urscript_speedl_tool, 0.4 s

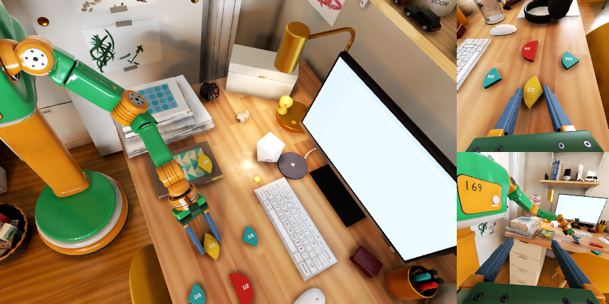R -477 612 179, 72 11 69, 69 -1 -72, 80. L 44 794 187, 47 69 -55, -78 3 -63, 43. Camera 812, 10 85 51, 99 -12 0

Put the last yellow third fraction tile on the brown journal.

speedl(in_tool([0.000, 0.000, 0.000, 0.00, 0.00, 0.00]), a=5) # right
rq_move(0) # right
speedl(in_tool([0.021, -0.003, -0.038, 0.00, -0.01, -0.01]), a=5) # left
rq_move(137) # left
